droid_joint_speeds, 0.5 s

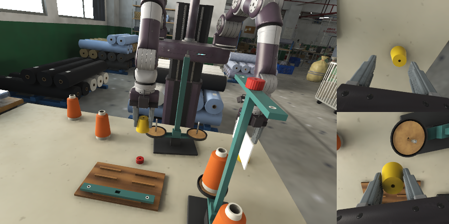R joints -9 61 20 63 0 35 1, 545 -112 135, 0 0 -100, -15 99 0, 42. L joints 12 57 28 73 1 21 -2, 477 276 95, 0 -1 -100, -19 98 -1, 68. Torso joints 832. Base. Camera 1124 21 460, -91 -7 -42, -13 99 10

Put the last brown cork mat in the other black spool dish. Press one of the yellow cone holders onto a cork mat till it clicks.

[0.00, 0.00, 0.00, 0.00, 0.00, 0.00, 0.00, 0.66, 0.07, 0.07, -0.02, -0.07, 0.01, 0.02, -0.01, 0.28, 0.000, 0.000, 0.000, 0.000]
